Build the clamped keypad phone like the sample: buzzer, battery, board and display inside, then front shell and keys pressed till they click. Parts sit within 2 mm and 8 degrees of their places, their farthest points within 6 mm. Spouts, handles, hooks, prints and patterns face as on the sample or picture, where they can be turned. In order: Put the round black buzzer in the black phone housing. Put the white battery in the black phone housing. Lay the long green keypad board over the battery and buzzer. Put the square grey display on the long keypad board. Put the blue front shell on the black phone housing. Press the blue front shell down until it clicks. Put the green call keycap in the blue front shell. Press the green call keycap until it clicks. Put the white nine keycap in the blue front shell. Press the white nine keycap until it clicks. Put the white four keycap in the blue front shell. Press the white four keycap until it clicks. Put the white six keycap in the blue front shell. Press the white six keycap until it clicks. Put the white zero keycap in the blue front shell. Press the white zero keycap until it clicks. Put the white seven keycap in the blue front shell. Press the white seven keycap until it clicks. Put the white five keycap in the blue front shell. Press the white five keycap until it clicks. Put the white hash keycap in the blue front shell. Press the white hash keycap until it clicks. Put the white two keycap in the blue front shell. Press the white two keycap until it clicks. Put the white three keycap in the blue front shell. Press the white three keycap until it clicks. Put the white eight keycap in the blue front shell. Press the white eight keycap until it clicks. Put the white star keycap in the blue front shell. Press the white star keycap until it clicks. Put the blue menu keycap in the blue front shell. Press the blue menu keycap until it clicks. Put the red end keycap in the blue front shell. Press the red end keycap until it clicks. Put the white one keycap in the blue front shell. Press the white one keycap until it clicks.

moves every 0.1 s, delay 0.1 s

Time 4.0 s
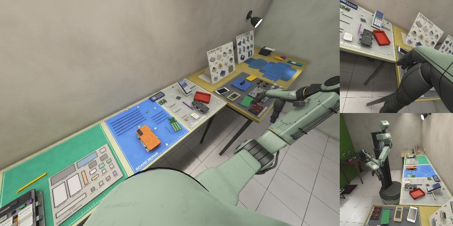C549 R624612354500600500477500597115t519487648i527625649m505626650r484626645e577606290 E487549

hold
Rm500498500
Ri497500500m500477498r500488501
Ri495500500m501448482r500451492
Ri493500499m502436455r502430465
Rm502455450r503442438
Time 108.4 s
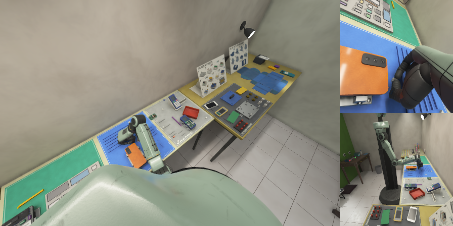C552 R424696337500600501402500481000t522543629i525567631m508552580r487550571e491659273 E540552

R524485509500507500500m500501497r500501497
R534488512500510500500
R542494514499512499500
R547497516499513499500
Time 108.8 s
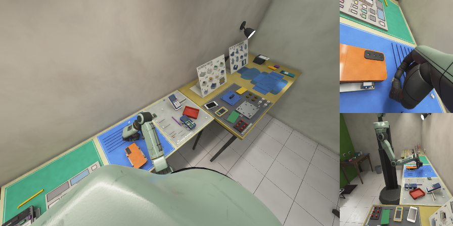C552 R436691342500600501400500494000t522543629i525567631m508553577r487551568e496660272 E540552

R549497518500513500500
R549497517500514500500
R549497517500514499500
R549497517500514499500
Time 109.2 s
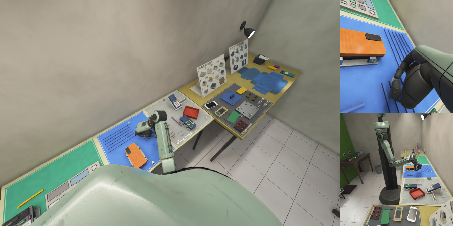C552 R457689349499600500401499515000t522543629i525567631m508553577r487551568e503662270 E540552

R549497518500514499500
R549497518500514499500
R549497518500514499500
R549497517500514499500
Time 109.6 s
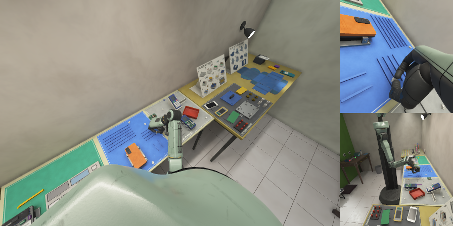C552 R479688357499600500406499535000t522543629i525567631m508553577r487551568e509661271 E540552

R548496517500514499500
R548496518500514499500
R549497518500514499500
R549497517500514499500
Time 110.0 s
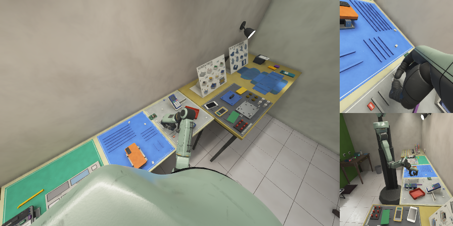C552 R501686365499600500416499554000t522543629i525567631m508553577r487551568e514660275 E540552

R549497517500514499500
R549497518501514499500
R548496518501513499500
R546497516500513499500
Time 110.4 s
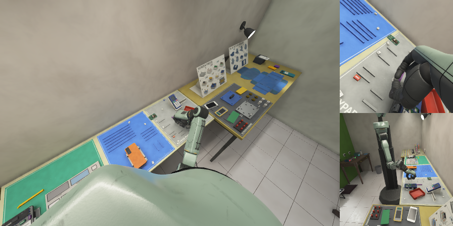C552 R522685372499600500430499571000t522543629i525567631m508553577r487551568e522657279 E540552

R542499515500512499500
R534505512500510499500
R526509509500508499500
R516509506501505499500
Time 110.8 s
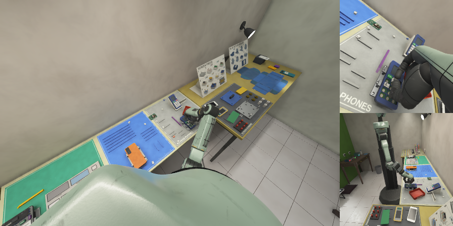C552 R541687379499600499444500583000t522543629i525567631m508553577r487551568e527655283 E540552

R509507503501503499500
R504504501
hold
hold
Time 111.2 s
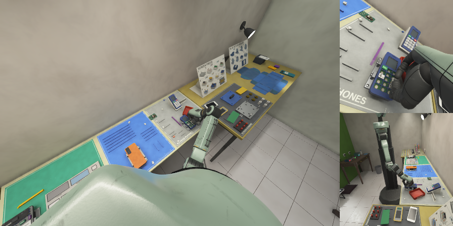C552 R543688380500600500446500584000t522543629i525567631m508553577r487551568e528655283 E540552

hold
R499502500500499500500
R500503500500498500500
R500503500500498500500
R500503500
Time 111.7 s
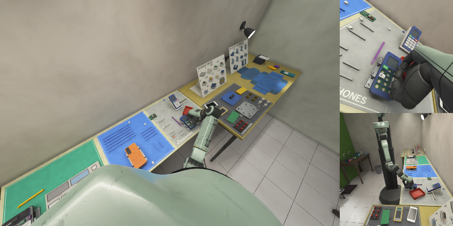C552 R543690380500600500444500583000t522543629i525567631m508553577r487551568e528655283 E540552

R500503500
R500503500
hold
hold
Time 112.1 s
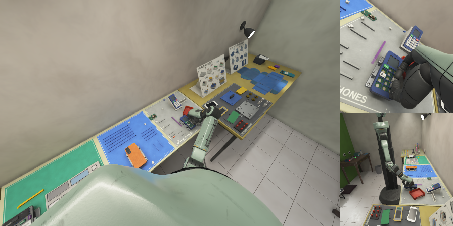C552 R543691380500600500444500583000t522543629i525567631m508553577r487551568e528655283 E540552

hold
R501501500
hold
hold
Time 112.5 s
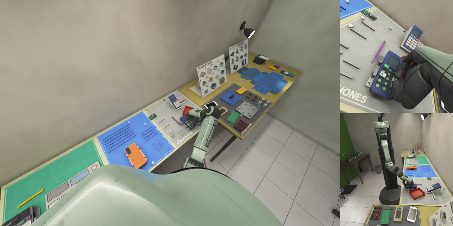C552 R543691380500600500444500583000t522543629i525567631m508553577r487551568e528655283 E540552

R500500500
hold
hold
Rt500502499i500498499
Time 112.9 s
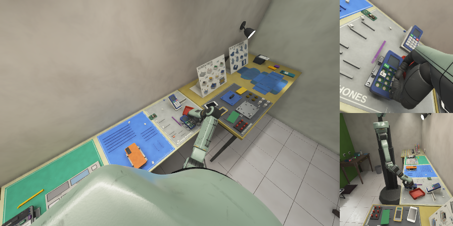C552 R543691380500600500444500583000t522543629i525567631m508553577r487551568e528655283 E540552

Rt500501500i500499500
Rt500499500i500501500
hold
Rt500498500i500502500
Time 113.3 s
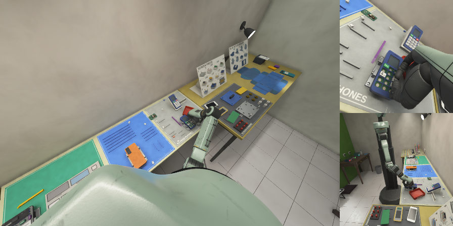C552 R543691380500600500444500583000t522543629i525568631m508553577r487551568e528655283 E540552

Rt500498500i500502500
Rt500496500i500503500
Rt500496500
Rt500496500
Rt500499500
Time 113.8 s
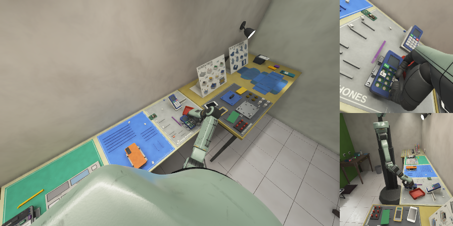C552 R543691380500600500444500583006t522538628i525571631m508553577r487551568e528655283 E540552

R500498500
R499496500502500501500
R497496503505501503500t500501500i499501500m500499505r500499504
R495498506507502505500t500502500m500499508r500498507
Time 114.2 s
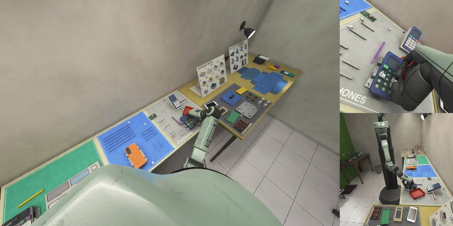C552 R543690381498600504444496583005t522538628i524572631m508553578r487550569e527655282 E540552

R495501506506502504500m500499509r500497508
R497505504m500500507r500499507
R499512501501500501500m500500503r500500505
R500519500m500501503
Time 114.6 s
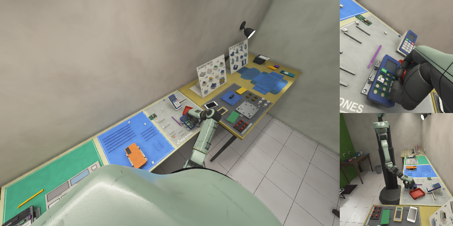C552 R541691383494599510446489583001t522542626i524573631m508552587r487548578e527656280 E540552

R500522499t500498503
R499520500
Rt499495507
Rt499494508
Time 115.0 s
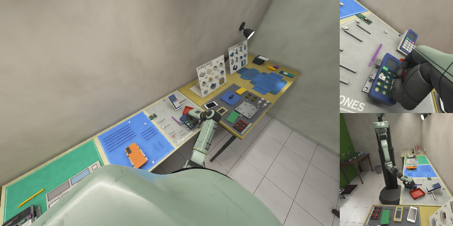C551 R542692384495599510446489584000t523544623i524573631m508553589r487548579e527656282 E540552

Rt499493509
R498517501t499492509i500500499
R498512501t499491509
R498504501t499490510
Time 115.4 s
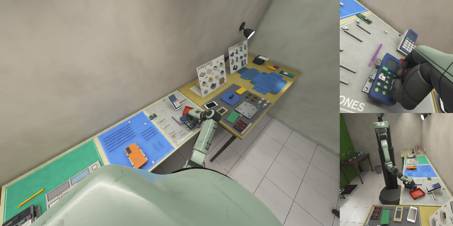C552 R542691384495599509446489584000t522543625i524573630m508553589r487548579e527656281 E540552

R497494501t499490510
R491486501500497500500t499487508i499503501
R480482501500492500500t500489504
R467485503499488499500t501499497i500502500
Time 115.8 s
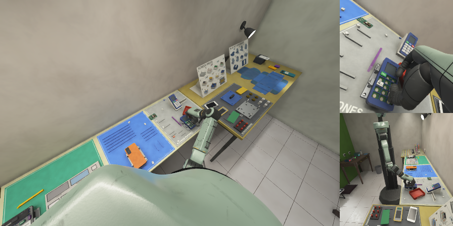C552 R537686383494599509442490580014t521531635i524575631m508553589r487548579e526655282 E540552

R455495505498485499500t501505495
R449503506498483499500t500506495
R447507506498482499500t500504497
R447507506499482499500
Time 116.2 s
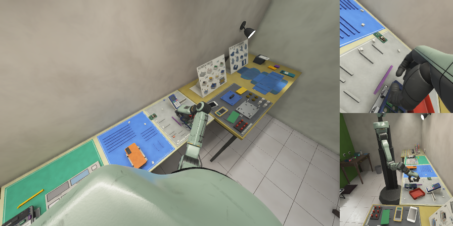C552 R515686385495600504423494564009t522536629i524575630m508553589r487548579e521653288 E540552

R448506506499482498500
R448507505499482498500
R447506506499482499500
R449507505499482499500
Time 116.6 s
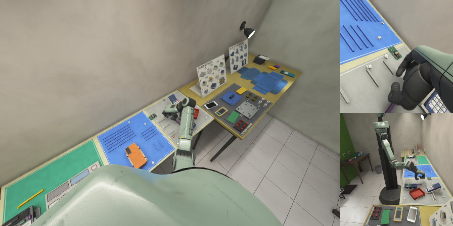C552 R492689387498600501408497540008t522537629i524575630m508553589r487548579e514650296 E540552

R452507505500484499500
R459508504500486499500
R468510503500489499500
R478510503500493500500
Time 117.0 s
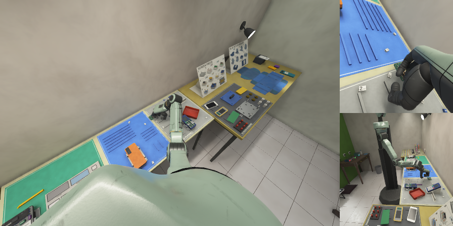C552 R474693389500600500402500519008t522537629i524575630m508553589r487548579e506645303 E540552

R488508501500496500500
R495505500
hold
R500501500
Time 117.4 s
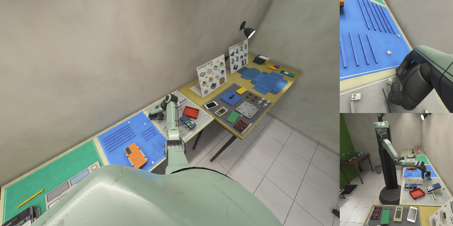C552 R470695389500600500401500515008t522537629i524575630m508553589r487548579e505644304 E540552

hold
hold
R500502498
R500505496
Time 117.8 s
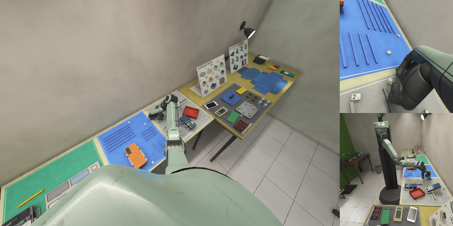C552 R470696389500600500401500516008t522537629i524575630m508553589r487548579e505644304 E540552

R499506494
R499506495
R500505497
R500505499
